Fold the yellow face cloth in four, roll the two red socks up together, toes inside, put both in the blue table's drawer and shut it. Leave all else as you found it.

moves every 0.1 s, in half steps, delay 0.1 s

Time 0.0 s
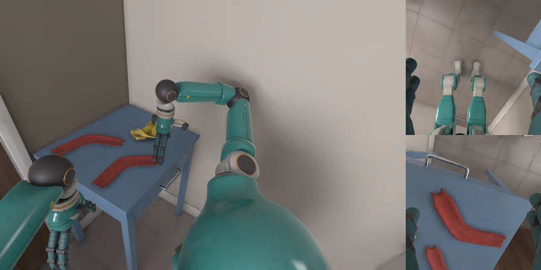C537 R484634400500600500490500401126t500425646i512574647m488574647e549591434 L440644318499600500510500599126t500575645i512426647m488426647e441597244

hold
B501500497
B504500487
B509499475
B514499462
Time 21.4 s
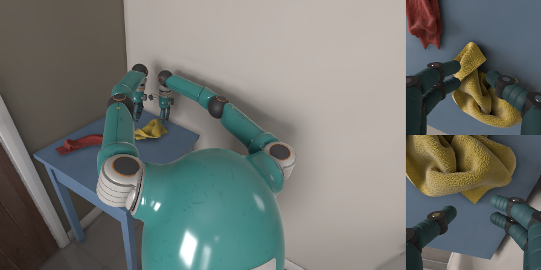C537 R474658485500600504511496599040t500471645i512528647m488528647e534605439 L439657477496598479517521596030t500524646i512477647m488477647e442605414

hold
hold
hold
hold
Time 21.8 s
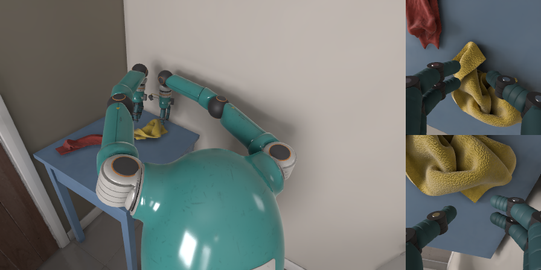C537 R474657484500600504511496599040t500471645i512528647m488528647e534605439 L439657477496598480517521596030t500524646i512477647m488477647e442605415

hold
hold
R504546501500498500500 L501546498500504500500
R507588504500494500500 L501586498500506500500
R505588504 L499586497498506499500
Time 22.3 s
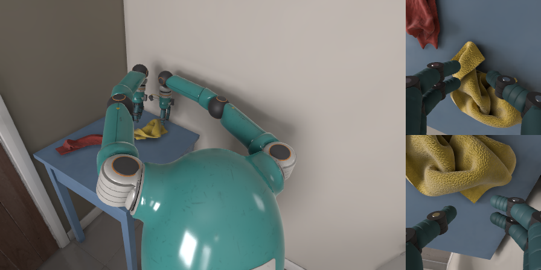C537 R475664485500600504510496599040t500471645i512528647m488528647e535610440 L439664477495598480519521596030t500524646i512477647m488477647e441611414

R499556502500496500500 L500556500501504498500
R498534499 L501536498
R496522501 L501524498
R493512502 L500514500
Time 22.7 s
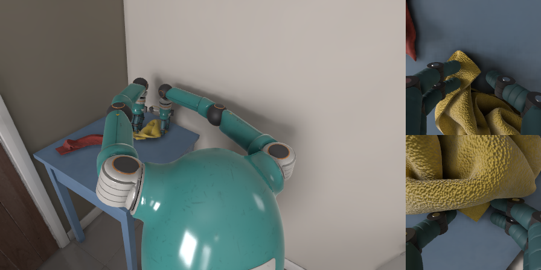C537 R475675485500600504507496600040t500471645i512528647m488528647e534615439 L439675477496598480521521596030t500524646i512477647m488477647e441615414

R494512500t500502500i500498500m500497500 L500512500t500499500i500501500
Rt500507499i500495499m500494499 L500512500500502500500t500496499i500504499m500503499
R496512499502500501500t500514496i500489497m500489497 L499512497503502499500t500492498i500507498m500507498
R497512501504500499500t500521493i500483496m500484495 L499512496503500499500t500487496i500511497m500512497
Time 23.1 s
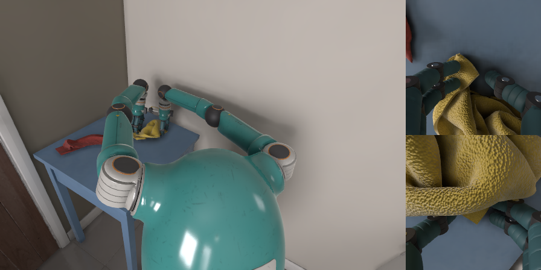C537 R474676485500600504507496600033t500475645i512525646m488524646e533615438 L439676477495598481522519596026t500521645i512478646m488478646e438616413

R499510502507500498500t500518494i500485497m500486496 L497510495503500499500t500487496i500511497m500512497
Rt500513496i500488498m500489497 L499506497503500499500t500487494i500513496m500513496
R500504500504500499500t500508498i500491498m500492498 L500508500504500499500t500488495i500512496m500513496
Rt500508498i500491499m500492499 L500508500504500499500i500510497m500511497
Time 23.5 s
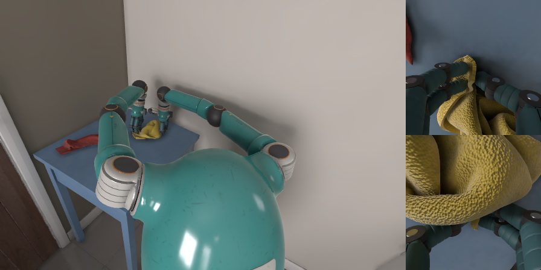C537 R473677486501600508507492599002t500492640i512512643m488511642e535615439 L439677476496598483522517596000t500506640i512489643m488489643e434616411

R501504498504500499500t500508497i500491498m500492498 L499506497504500499500t500492497
Rt500509497i500490498m500491498 L499508497505500497500i500509498m500509498
R500506500503500499500t500511496i500489497m500491497 Lt500491497m500509498
R500506500504500499500m500491497 L499510497503498499500t500491496i500509497m500510497
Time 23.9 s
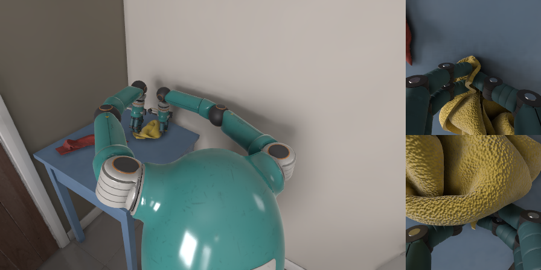C537 R473677486501599511507489599002t500492641i512512644m488510644e536615440 L439677475497599486522514596000t500506640i512491643m488490643e431616410

R500508500504500499500t500512495i500488496m500490496 L499510496504498499500t500490495i500510496
R500508500503500499500i500487496m500489496 L499512496504500499500t500489495m500510497
R500508500503500499500 L499512497503500499500
Rt500512494
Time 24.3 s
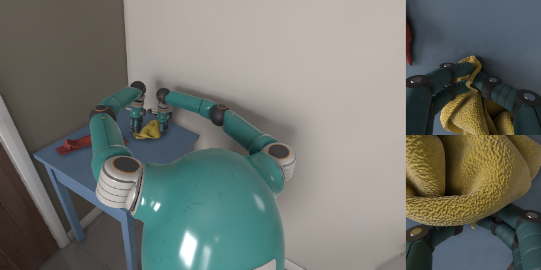C537 R473676485501599515507485599001t500492642i512511645m488509645e538615441 L438677475497599489522511597000t500506641i512492644m488492643e427616408

Rt500513494i500487495m500489495 Lm500510497
R500508500 L499512497500500500500
hold
Li500510496
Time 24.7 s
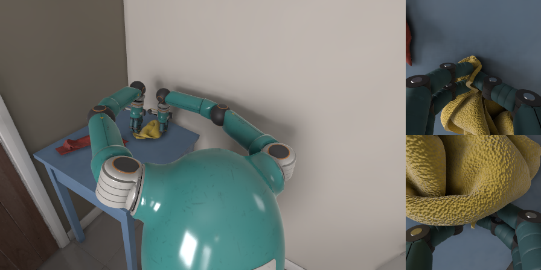C537 R473676485501599516507484598001t500492642i512511645m488509645e538615441 L438677475498599490522510597000t500506641i512492644m488492643e426616408

Lt500488494
R502504501 L499508497500498500500
R501478503503492499500 L496482492501490498500
R502450507506484500500i500486495m500488495e517464512 L493450487501482498500
R503426509508480501500 L494422486503478497500m500510496
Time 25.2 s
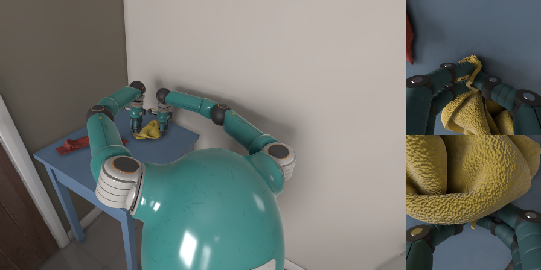C537 R473673486500599517503483598001t500492642i512511645m488509645e540612443 L438674474499599490517510598000t500506642i512492644m488492644e423614406

R504418508506478500500t500514493 L495412482503474497500i500511496
R501422509506474500500 L495418477503470497500
R500428513508470501500i500486494m500488495 L497422478503466497500t500487494m500511496
R500432513510470501500 L496426473504464495500
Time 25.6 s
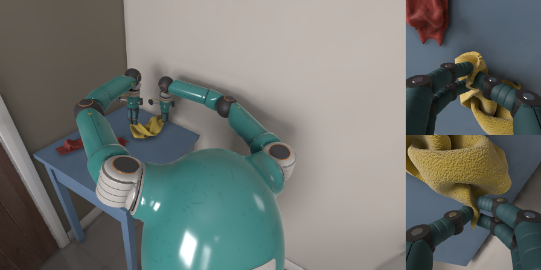C537 R474656488496597523485477596000t500492642i512511646m488509645e544603444 L437656470503600494497507600000t500506642i512492644m488492644e416606401

R498432514510470501500 L498426472504464495500i500511495m500511495
R496432513510468501500 L498430468504464495500t500486493i500512495m500512495
R496434513510468501500i500486494e513464500 L498432468504464495500
R494438513510468503500e513466500 L496434465504464495500
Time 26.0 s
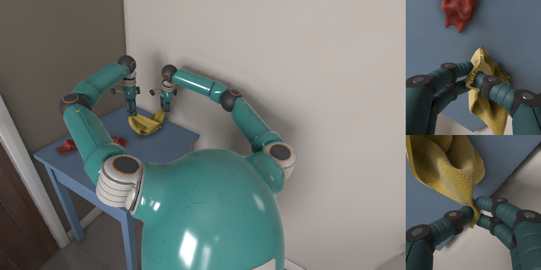C537 R474643491490595528466470589000t500492642i512510646m488508645e547598445 L437642464507600498473504596000t500506642i512492645m488493645e411601396

R493440510512468502500e511470499 L499434464504464495500
R492444506512468502500i500486494e513476500 L499438462504464495500
R491444503510468501500t500514493e509476499 L499440462503464497500t500485492e476458463
R487444500510470501500 L502440461503464497500i500512495e480456458
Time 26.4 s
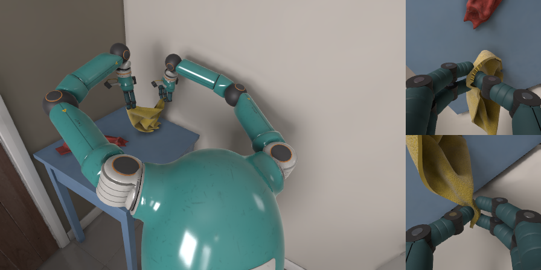C537 R472628493480592533444462573000t500493642i512510646m488508645e550590444 L437626455510599505445502584000t500506643i512493645m488493645e404592387

R482442496510470501500 L506438460504464495500m500513494
R479444493510468501500t500514493 L508440456504464495500
R474448490510468501500 L508444454504464495500
R473460487510468501500 L506454449504464495500
